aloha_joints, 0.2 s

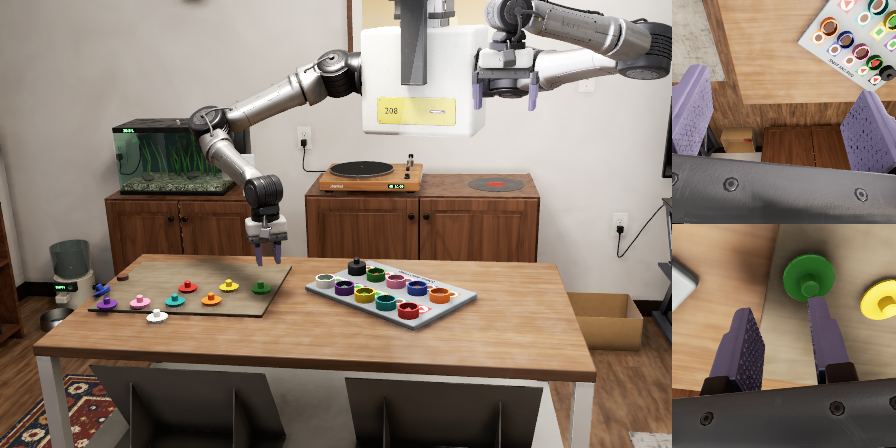R joints 52 59 -85 114 -119 73 22, 400 -292 101, 0 0 -100, 59 -80 0, 34. L joints 107 57 -84 113 107 -104 59, 448 280 502, 0 0 -100, 0 -100 0, 94. Torso joints 718. Base. Camera 1875 496 705, -88 -36 -30, -37 93 -3
[1.865, 0.995, -1.470, 1.971, 1.861, -1.823, 1.024, 1.00, 0.910, 1.027, -1.482, 1.982, -2.085, 1.278, 0.381, 0.36, 0.718, 0.000, 0.000, 0.000]

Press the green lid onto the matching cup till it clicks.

[1.865, 0.995, -1.470, 1.972, 1.861, -1.823, 1.024, 1.00, 0.892, 1.013, -1.484, 1.894, -2.085, 1.231, 0.320, 0.36, 0.718, 0.000, 0.000, 0.000]
